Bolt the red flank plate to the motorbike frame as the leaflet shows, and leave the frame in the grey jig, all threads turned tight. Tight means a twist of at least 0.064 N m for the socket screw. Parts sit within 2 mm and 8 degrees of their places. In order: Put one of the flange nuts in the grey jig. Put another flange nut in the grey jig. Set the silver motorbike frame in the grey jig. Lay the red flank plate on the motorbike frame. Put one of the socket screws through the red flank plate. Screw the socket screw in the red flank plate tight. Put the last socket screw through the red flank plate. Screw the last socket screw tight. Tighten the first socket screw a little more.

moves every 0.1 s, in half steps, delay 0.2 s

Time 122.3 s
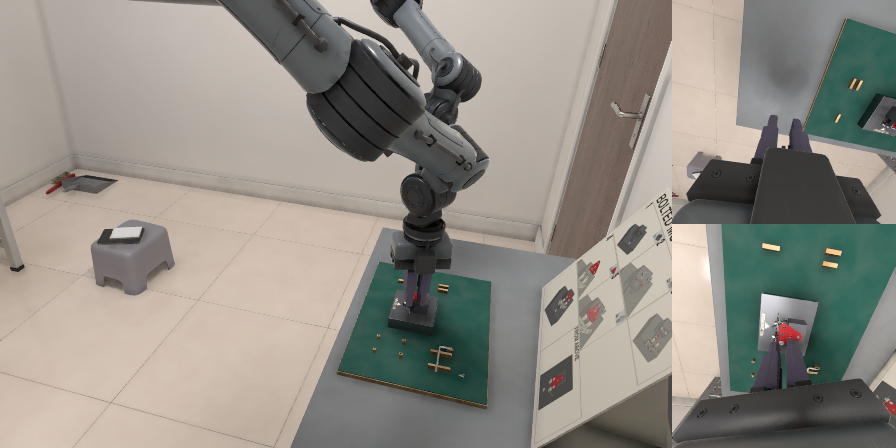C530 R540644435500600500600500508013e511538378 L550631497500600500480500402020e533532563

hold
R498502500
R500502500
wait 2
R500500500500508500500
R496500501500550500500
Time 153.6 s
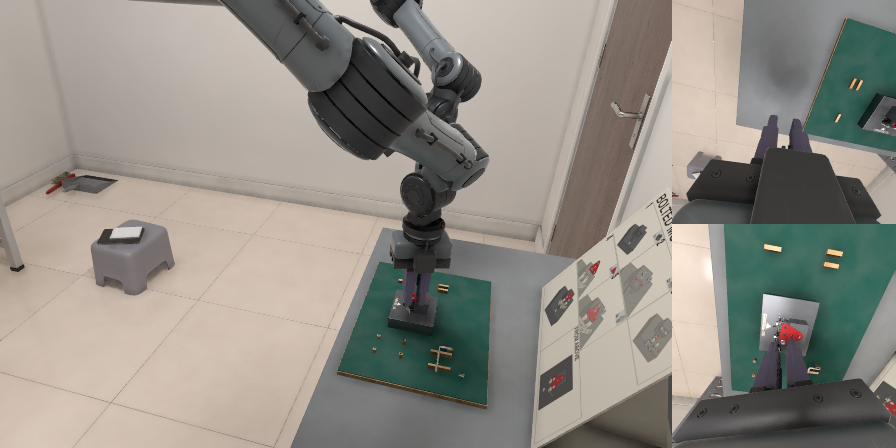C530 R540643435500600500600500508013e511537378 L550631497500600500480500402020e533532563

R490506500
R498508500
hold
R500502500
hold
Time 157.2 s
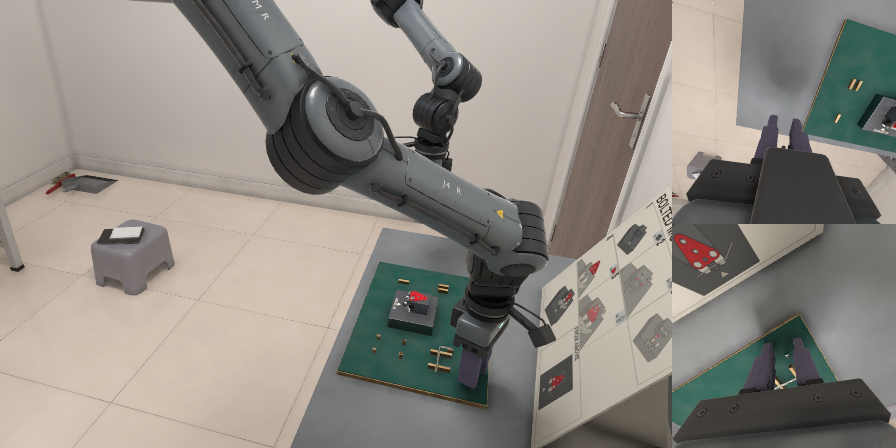C530 R561654401500600500441500419020e500546375 L551631497500600500480500402020e533532563

hold
R498502500500500500486
R498500500
hold
hold
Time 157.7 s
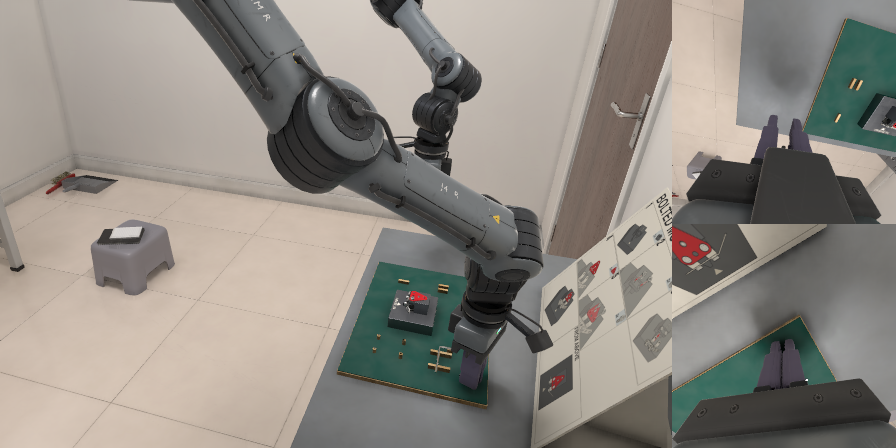C530 R560656401500600500441500419007e501547376 L551631497500600500480500402020e533532563

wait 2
R494484509500482500500
R486470523500460498500
R477470537497438496500e486498474
R469478549497420496500
R467480556499410496500
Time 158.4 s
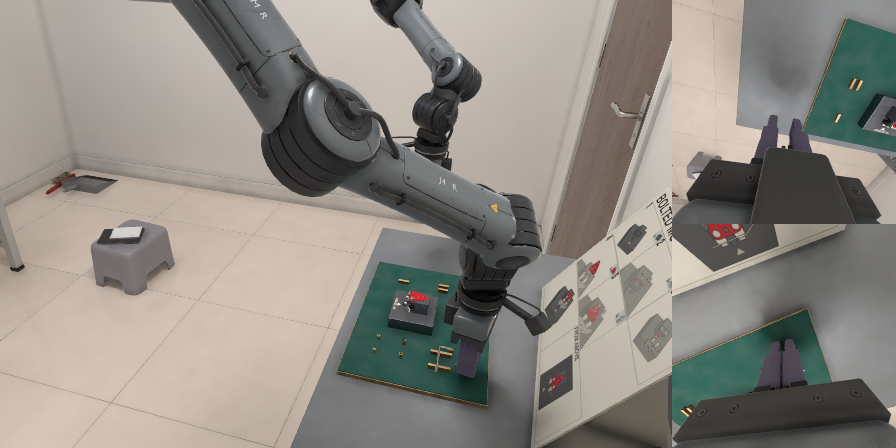C530 R558652404502600499460500409007e500546373 L551631497500600500480500402020e533532563

R468480554501410496500
R468480554501410496500
R467480556503410495500
R467480556503410495500
R466480554504410497500
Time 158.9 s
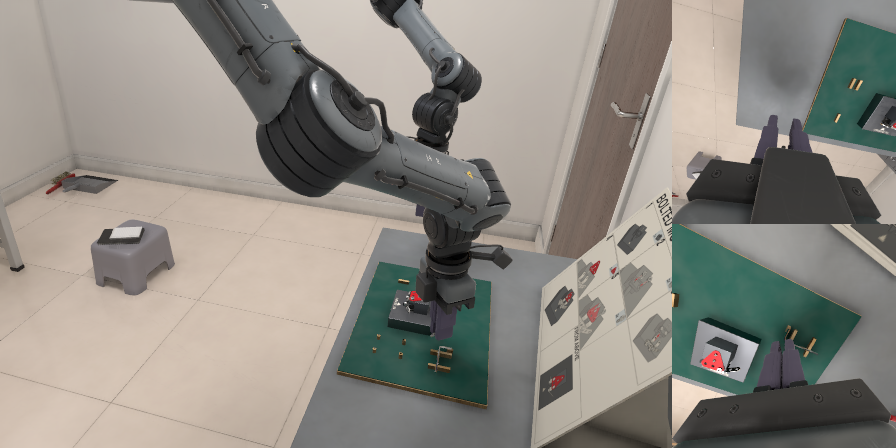C530 R548645421507600503550500414007e500542367 L550631497500600500480500402020e533532563

R468480554505418497500
R473484546506428499500
R481490528502452500500
R491494516502474500500
R495498507
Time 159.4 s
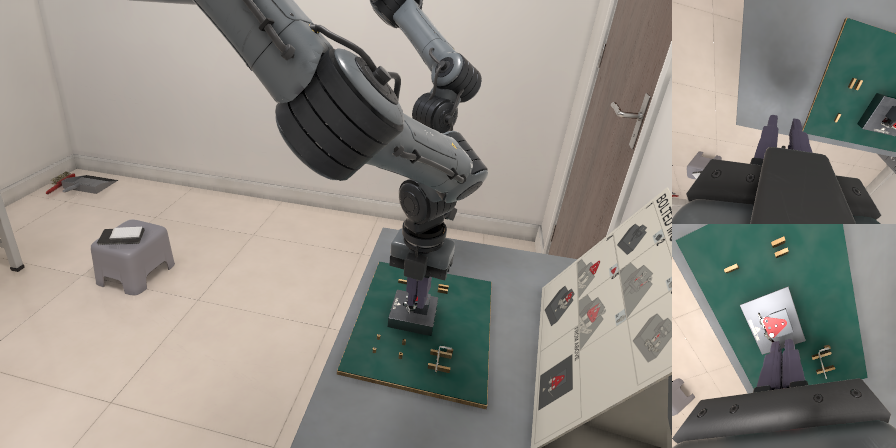C530 R540641433504599511594500466007e505538368 L551631497500600500480500402020e533532563

R498498502500496500500
hold
hold
hold
R500498512531500492500
R503494524564500483500
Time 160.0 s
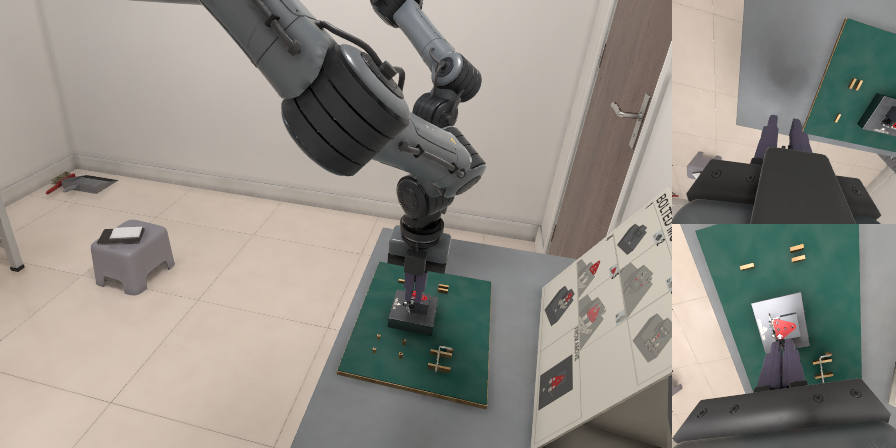C530 R540640434504599511596500472007e506537368 L551631497500600500480500402020e533532563

R504490520575502478500
R507488523577502476500
R507490525577500476500
R506494521577500476500
R505496515571502477500
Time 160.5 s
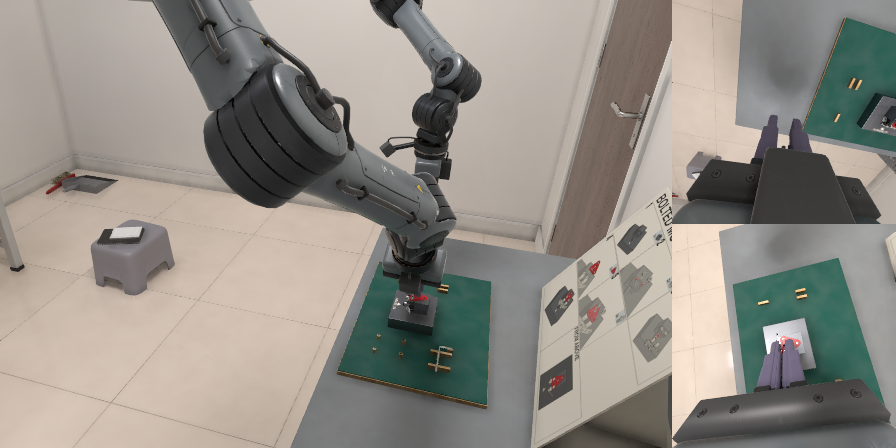C530 R541638441518575563596501472007e486541352 L550631497500600500480500402020e533532563

R503498514561502479500
R502498510542502485500
R501500504523500493500
R500500500
R500500500502500500500
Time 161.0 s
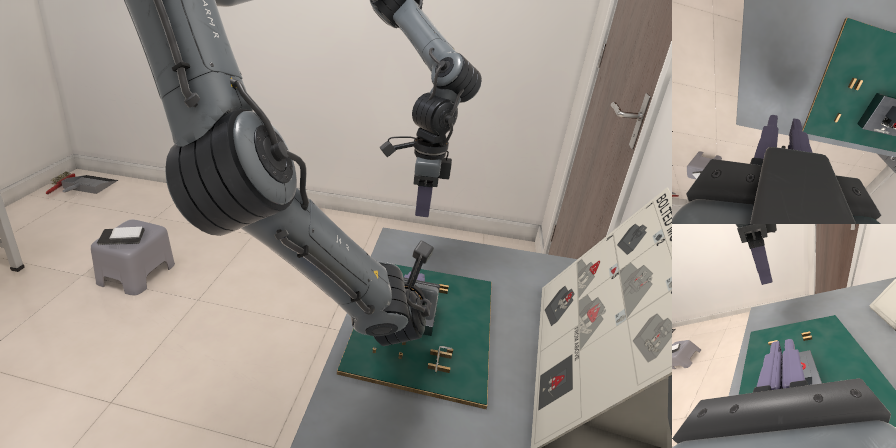C530 R542638444528529592596500471007e480552362 L550631498500600500480500402020e533532563

hold
hold
hold
R502506500
R504512499
R504512499
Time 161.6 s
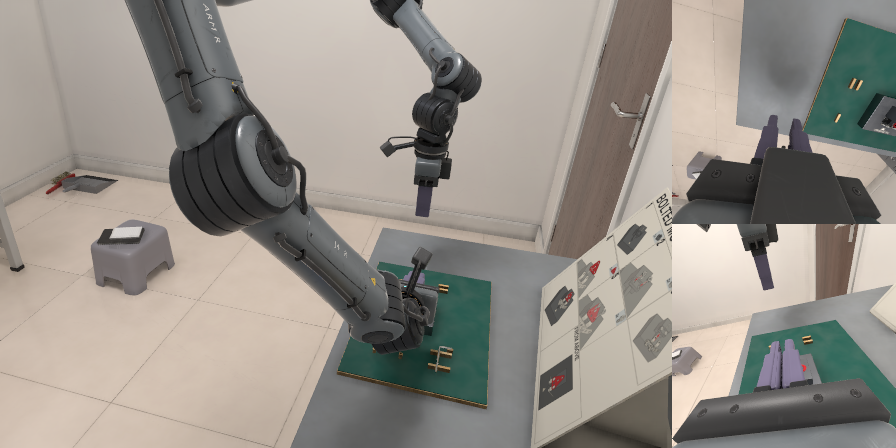C530 R542638444528527592596500471007e480552362 L551631497500600500480500402020e533532563

R502508500
hold
R500504500500500500500
hold
hold
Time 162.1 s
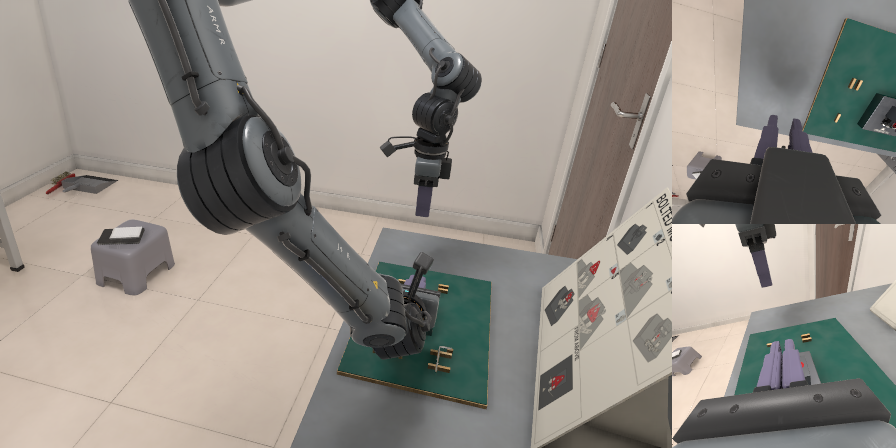C530 R542640444527526592596500472007e481553364 L551631497500600500480500402020e533532563

R498504500
R496504501
R494504501
hold
R492504502
hold
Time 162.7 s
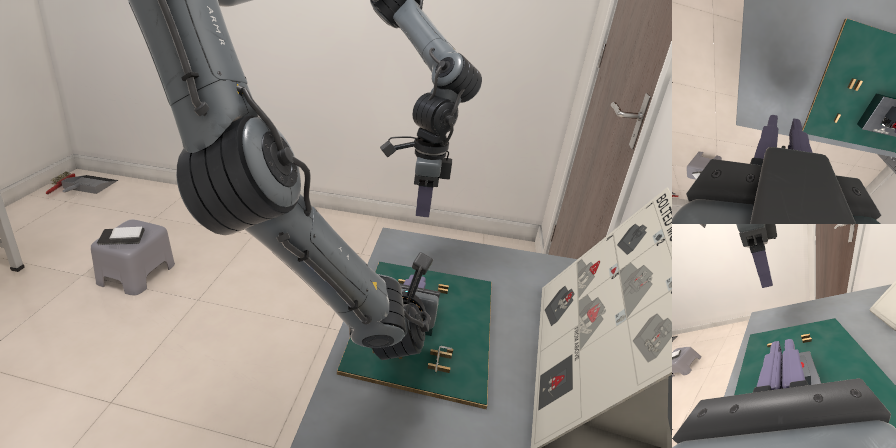C530 R542640444528526593596500471007e481553364 L551631497500600500480500402020e533532563

hold
R496502501
hold
hold
hold
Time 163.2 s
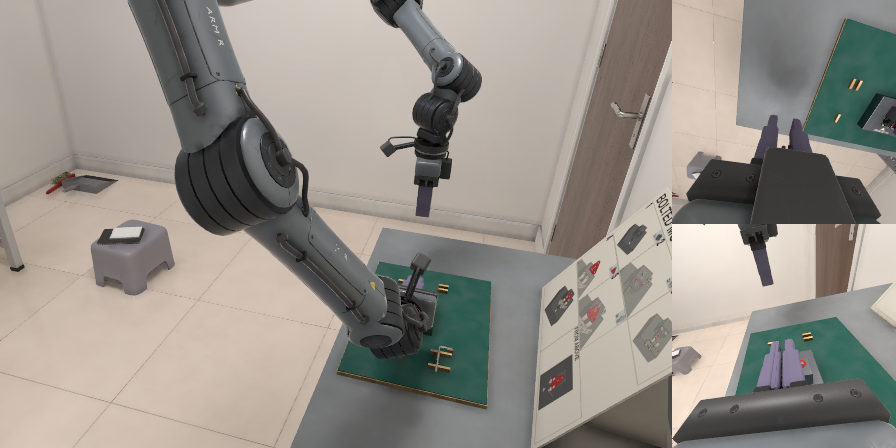C530 R542640444528527592596500471007e480553364 L551631497500600500480500402020e533532563

R500500500
R502502500
hold
R502502502
R500502502
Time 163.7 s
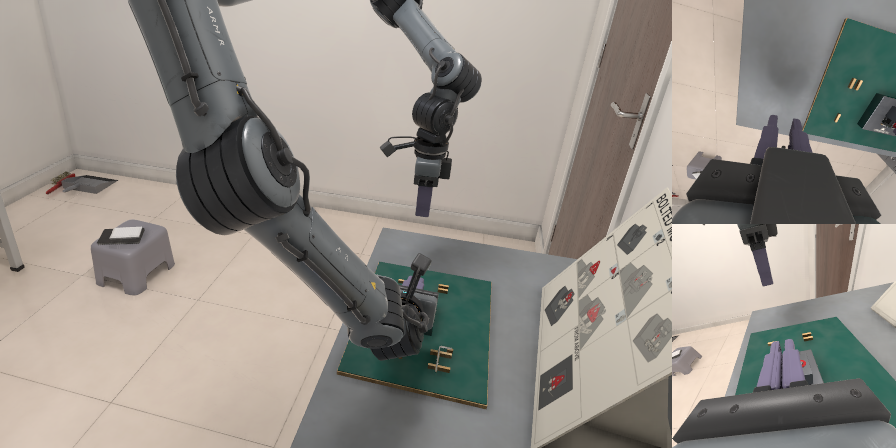C530 R542640444527526593596500472007e481553365 L551631497500600500480500402020e533532563

R498502502
hold
R496504501
hold
R498504498
R500504498
R500506498
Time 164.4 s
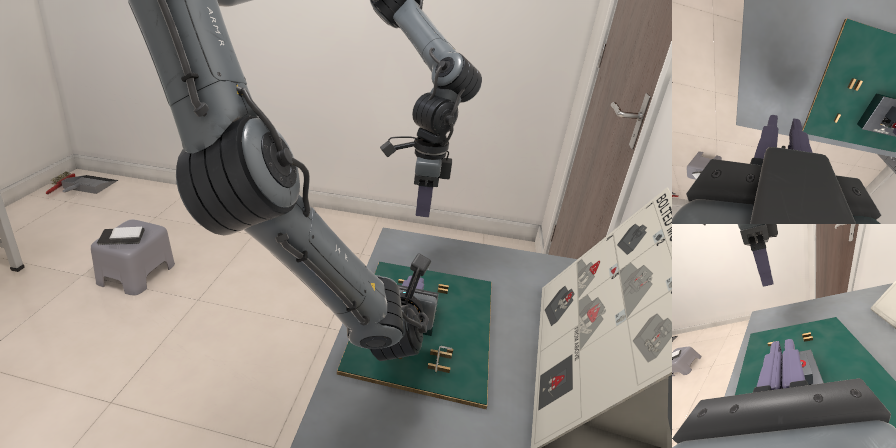C530 R542640444528526593596500472007e480553365 L551631497500600500480500402020e533532563

R500506500
hold
hold
R500504500
R500502500
hold
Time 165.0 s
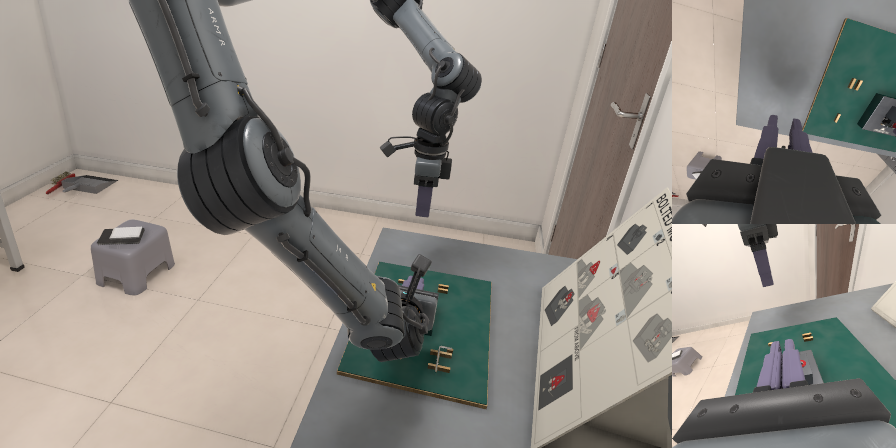C530 R542640444527526593596500472007e481554365 L551631497500600500480500402020e533532563

R500502500498500500510
R500502500500500500506
hold
hold
hold
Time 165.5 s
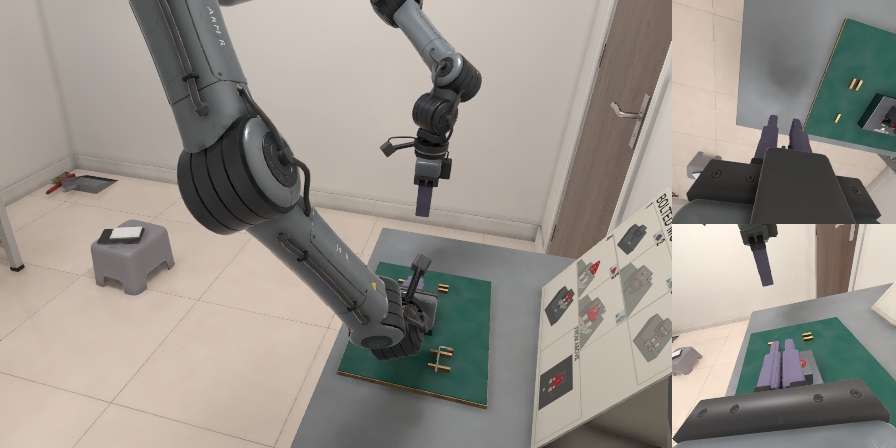C530 R542640444527526593596500472007e481553365 L551631497500600500480500402020e533532563

hold
hold
hold
R504490497490514502500
R505484495481530506500
R504488489474546514500
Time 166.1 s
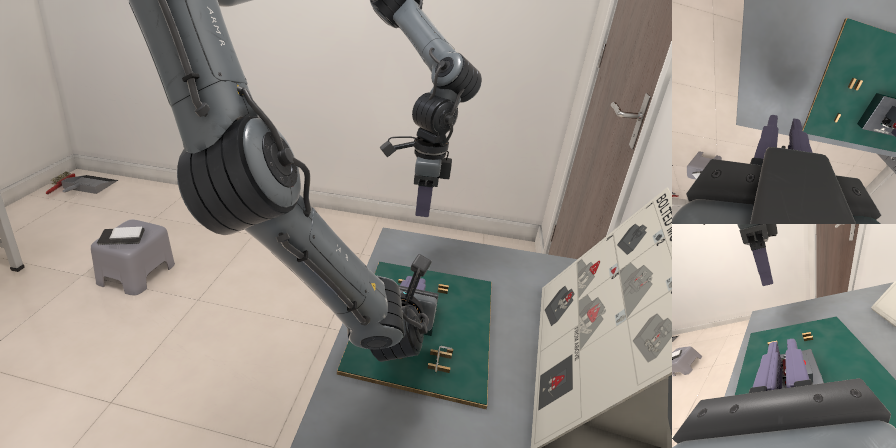C530 R542641444527526593596500472013e481554365 L551631497500600500480500402020e533532563

R508492490468560521500
R511492492465568528500e431510490
R508492490468572531500
R504494489472572534500
R500494492476572540500
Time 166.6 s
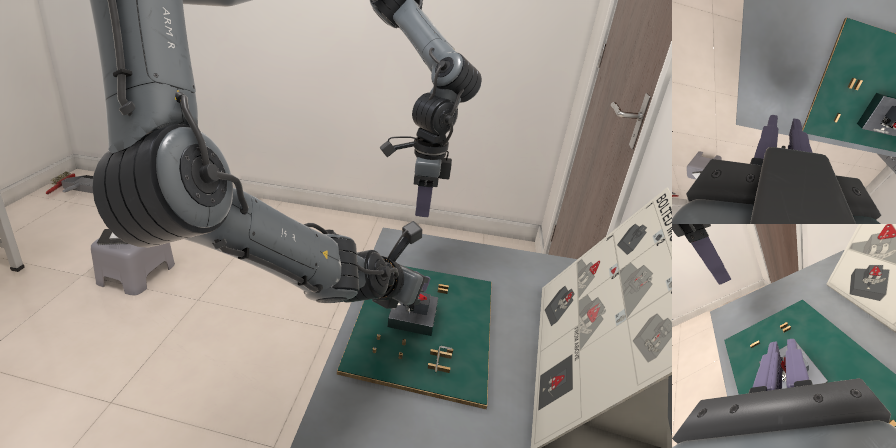C530 R544637442559557556568501427013e461554356 L551631497500600500480500402020e533532563

R497496496482572542500
R495498503489572545500
R491504506493572546500
R490508510500572547500
R488510513507572545500
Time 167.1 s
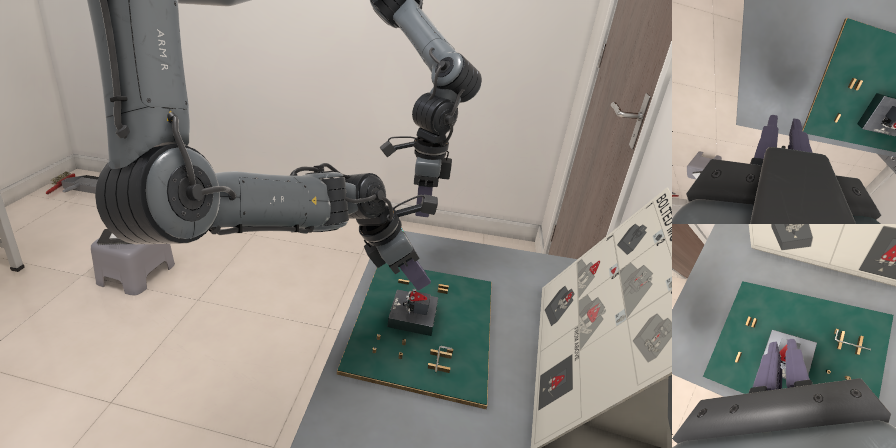C530 R543636440553584508514501401013e459562370 L550631497500600500480500402020e533532563

R489512515511570545500
R489514515516564540500
R491514514519558533500
R491510508513540524500
R495504505507522513500
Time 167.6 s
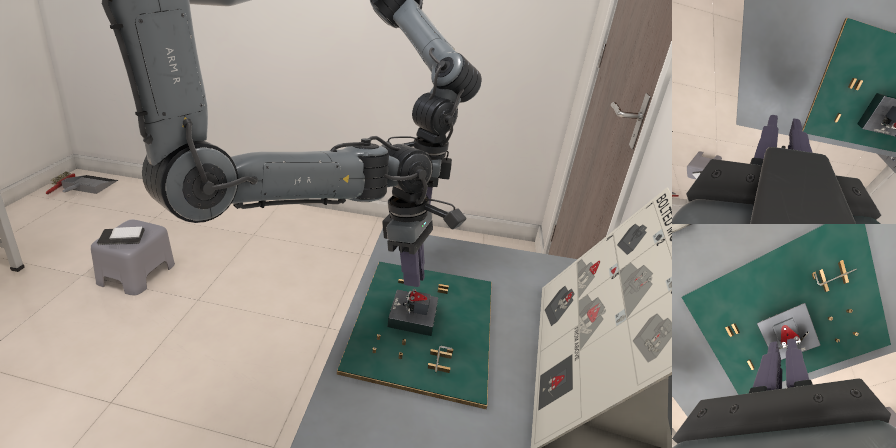C530 R541638443513599494450501414013e458569400 L551631497500600500480500402020e533532563

R500502502503510504500
hold
R500500500500500500500
hold
hold
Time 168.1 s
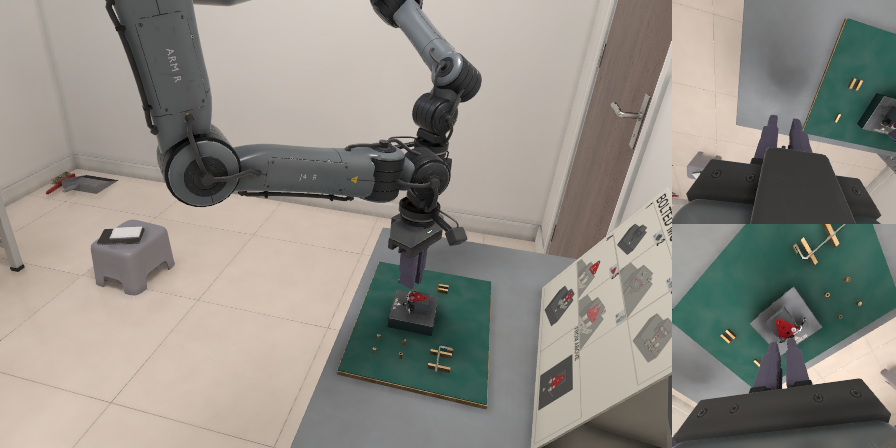C530 R539640445500600500432500426013e458569409 L551631497500600500480500402020e533532563

R500510502
R500520500
R500518500
R500510500
R502508500
R500508500
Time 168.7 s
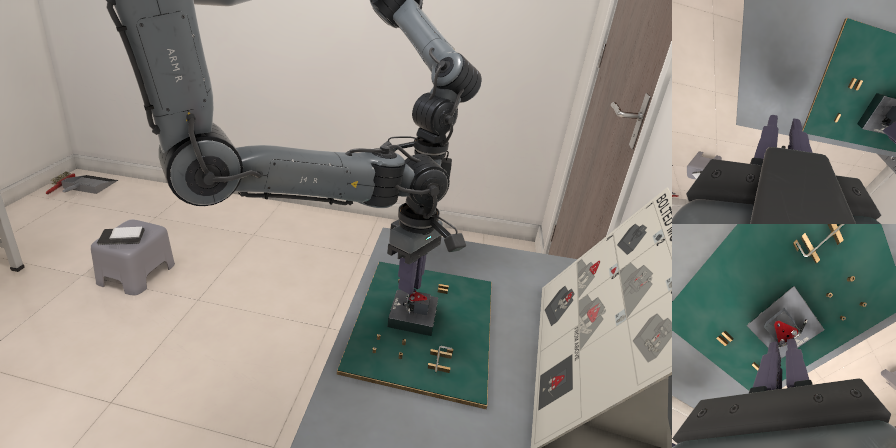C530 R539643445500600500433500426013e458569410 L550631497500600500480500402020e533532563

R500506500
hold
hold
R498500500
R498498500
hold
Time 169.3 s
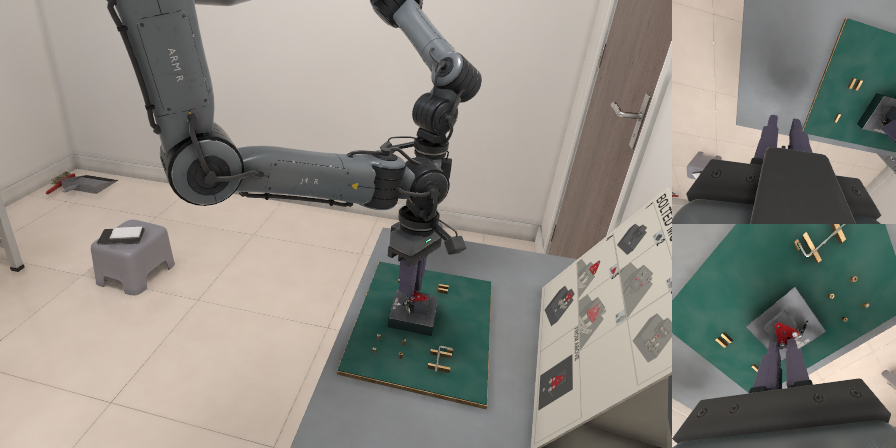C530 R540644445500600500432500426013e459569410 L551631497500600500480500402020e533532563

R500498500
R500498500500500500488
hold
hold
hold
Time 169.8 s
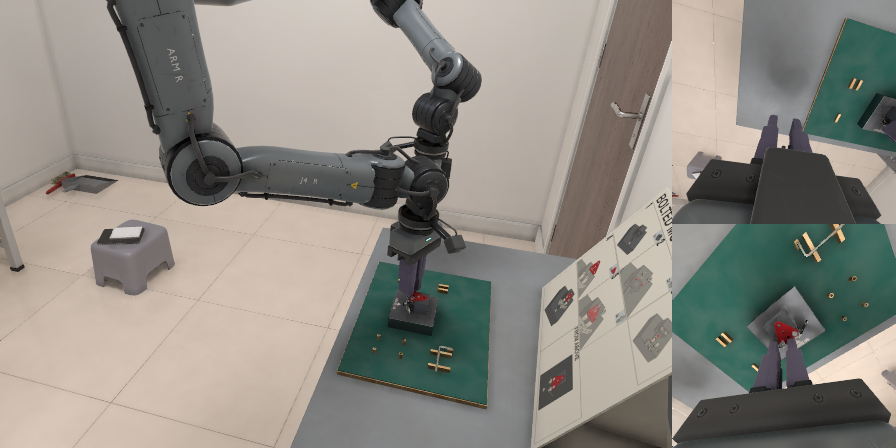C530 R539644445500600500433500426013e458569410 L551631497500600500480500402020e533532563

hold
hold
hold
hold
R505500503500550500500e503498524
R509500506500600500500
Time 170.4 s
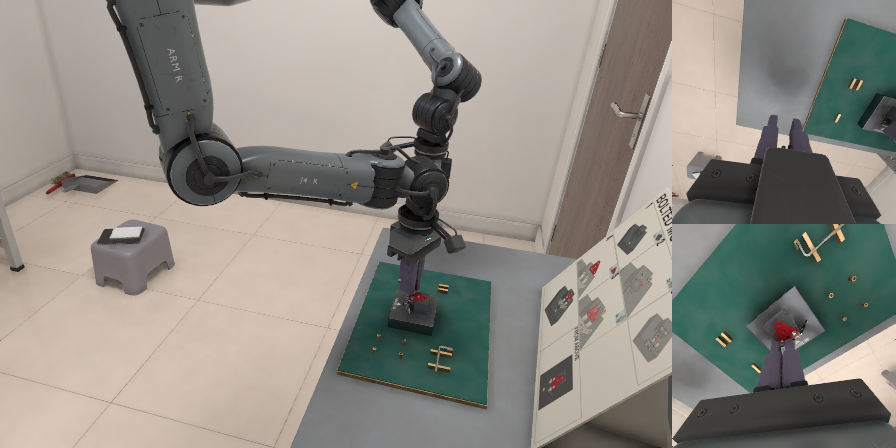C530 R539644445500600500433500426007e458569410 L551631497500600500480500402020e533532563

R511502506500616500500
R513502501500616500500
R512502500500618500500e514494530
R512502498500610500510e511496514
R508502498500568500506e505498503
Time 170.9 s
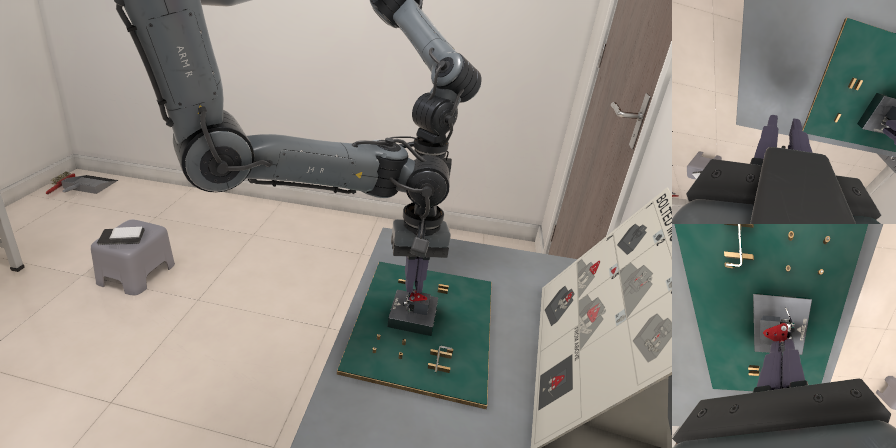C530 R542644446500600500402500521007e461567419 L551631497500600500480500402020e533532563

R502502500500524498500
hold
R498500500500492500500
R496498501500450500500
R494498501500404500500
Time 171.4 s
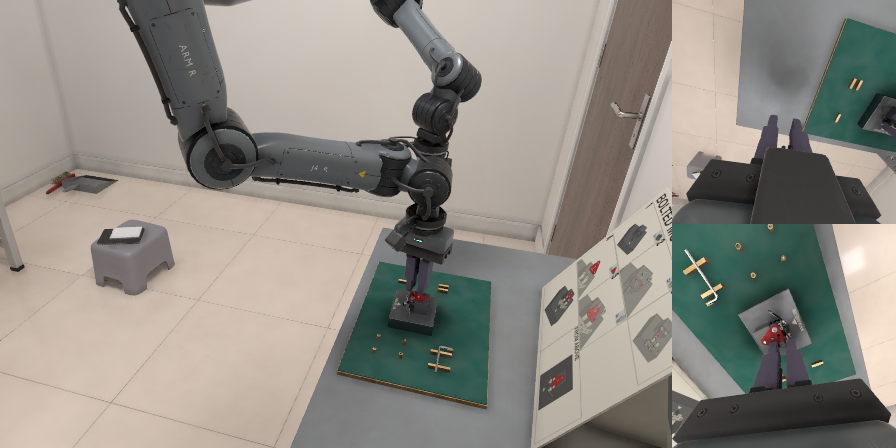C530 R543644445500600500412500548013e462567419 L550631497500600500480500402020e533532563

R489500498500386500500
R489500498500384500500
R489500498500384500500
R491500496502392502488
R495500495502434502500
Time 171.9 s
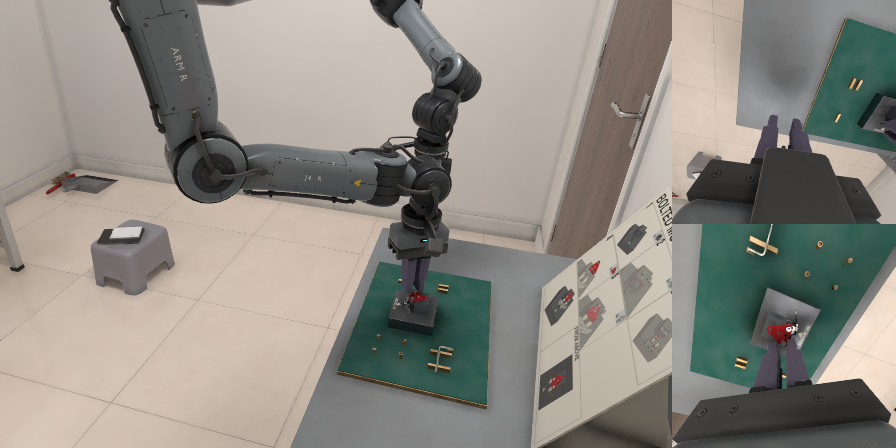C530 R540644445500600499409500459013e460569411 L550631497500600500480500402020e533532563

R498500498500478500500
hold
hold
hold
hold
hold
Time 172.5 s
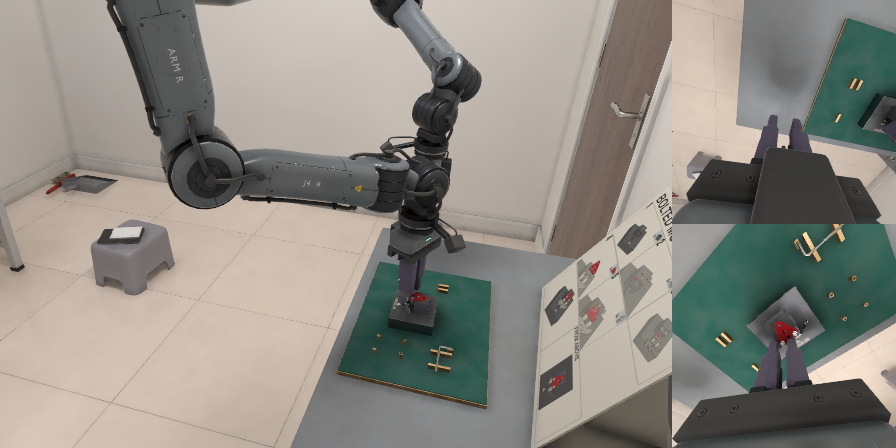C530 R539644445500600500432500426013e459569407 L550631497500600500480500402020e533532563

hold
hold
R500500500500508500500
R505500503500550500500
R507500505500594500500e500498531
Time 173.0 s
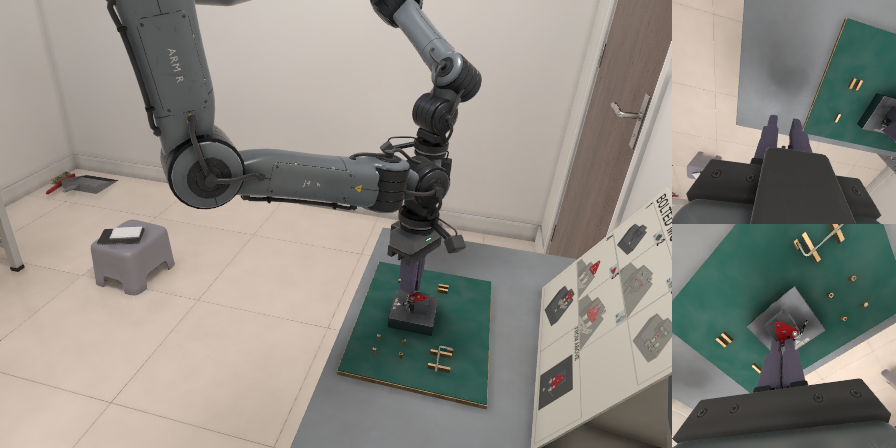C530 R539644445500600500432500426007e459569407 L551631497500600500480500402020e533532563

R511500504500612500500
R511500502500616500500
R512500500500618500500
R512500498500610498510
R506500499500566498506
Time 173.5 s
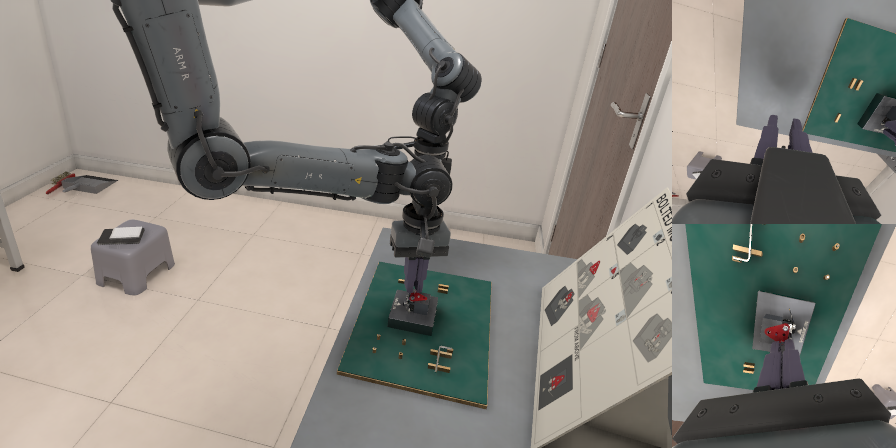C530 R541644446500600500400500499007e460568414 L551631497500600500480500402020e533532563

R502500500500522500500
hold
R500500500500492500500
R496500501500450500500
R492500502500406500500
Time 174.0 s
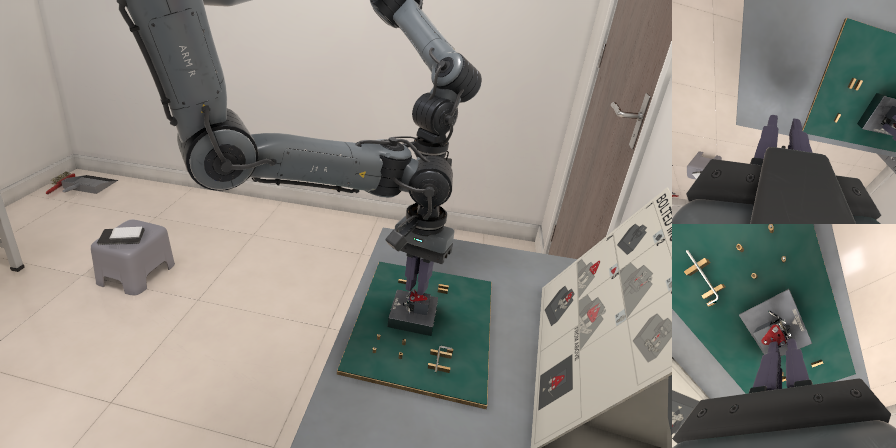C530 R543644445500600500413500550013e462567419 L551631497500600500480500402020e533532563

R490500500500386500500
R490500500500382500500
R489500496502384500500
R491500494502392500488e492502481
R493500495500434500500e494502493
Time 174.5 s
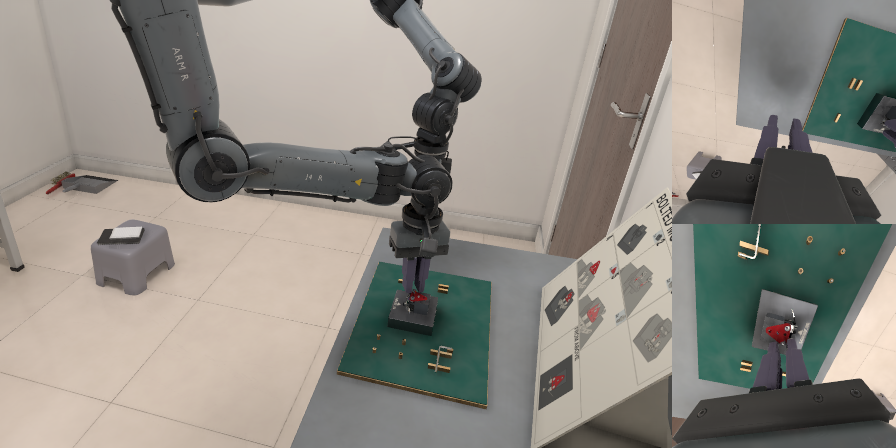C530 R541644446500600499405500470013e460569411 L551631497500600500480500402020e533532563

R498500500500478500500
hold
R502500502500508500500
R505500503500550500500
R509500506502596500500
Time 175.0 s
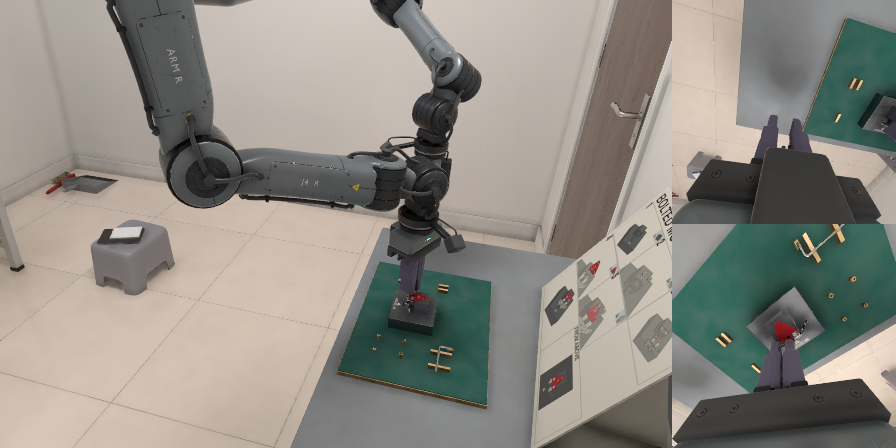C530 R539644445500600500433500426007e459569408 L550631497500600500480500402020e533532563

R511500504502614500500
R513500501500616500500
R512500500500618500500
R512500498500608500510
R508500498500566500506
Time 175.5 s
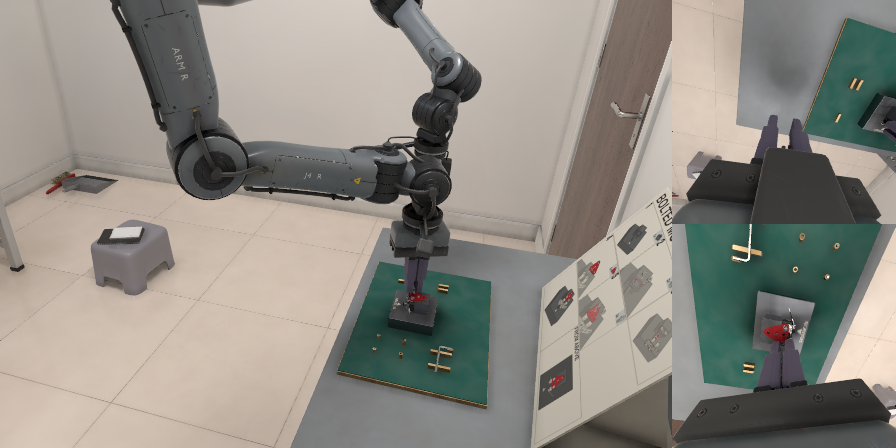C530 R541644446500600500400500499007e460568414 L550631497500600500480500402020e533532563

R504500499500522500500
hold
hold
hold
R498500500500492500500
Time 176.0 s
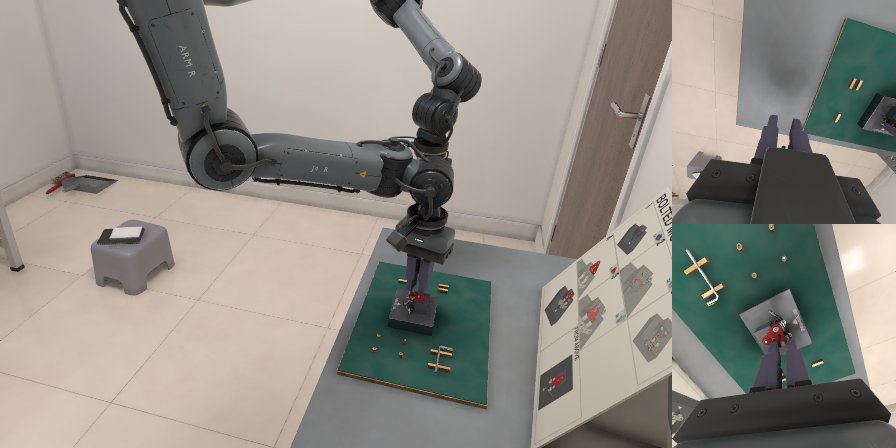C530 R543644445500600500413500549013e462567419 L551631497500600500480500402020e533532563

R494500501500450500500
R490500502500406498500
R487500499500388500500
R489500498500384500500
R493500497500384500500
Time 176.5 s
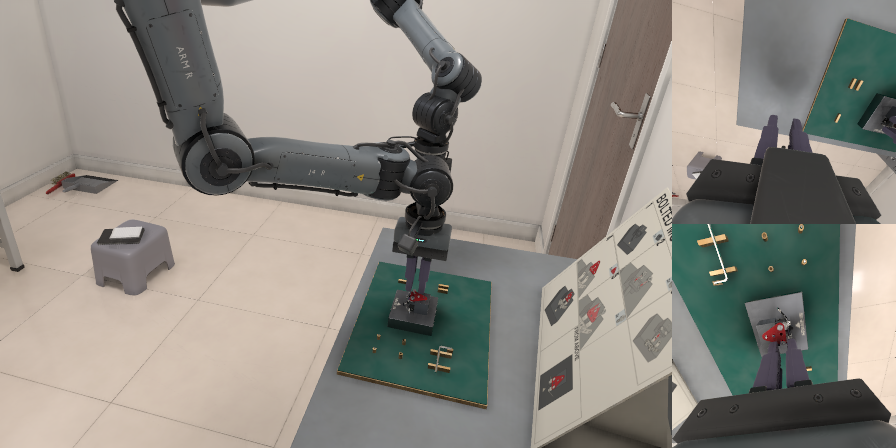C530 R542644446500600500401500514013e460568415 L551631497500600500480500402020e533532563

R491500496500392500500
R493500495502432500500e494502493
R498500498
hold
hold
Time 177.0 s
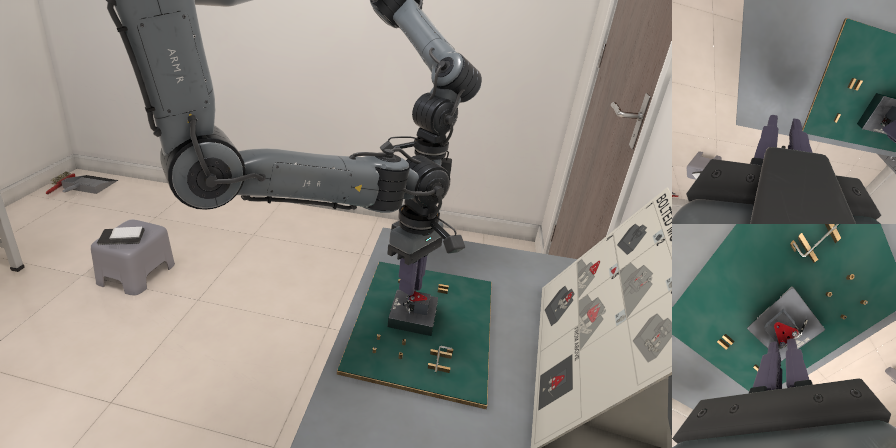C530 R540644444500600500432500427013e459569408 L551631497500600500480500402020e533532563

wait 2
R500500500500500500488
hold
R500502500
hold
R500500500
